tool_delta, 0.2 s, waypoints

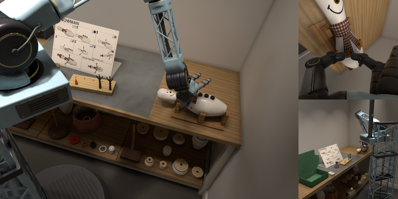R 301 819 834, 45 79 42, 49 -61 62, 13, tips 0 -20 158, 30 125 157, 0 17 160, -30 123 159. Base. Camera 961, 7 71 70, 100 -10 0

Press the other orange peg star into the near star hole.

R497499501500500500493t500502500i500500500m500495500r500502499 B500500500
